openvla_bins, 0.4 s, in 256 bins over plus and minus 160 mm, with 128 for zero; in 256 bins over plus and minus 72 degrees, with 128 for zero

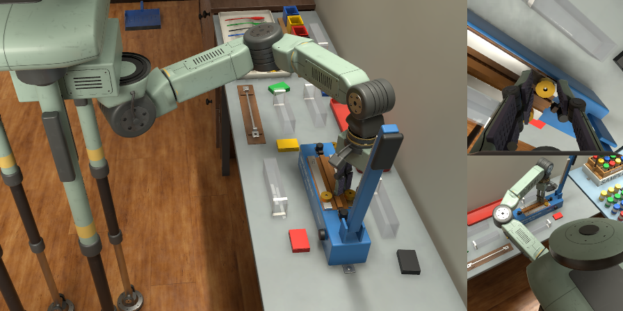R 259 77 1164, 0 75 66, 64 51 -58, 32. Base. Camera 921, 1 -76 -66

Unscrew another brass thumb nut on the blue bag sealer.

128 128 128 128 170 165 30 128 128 128
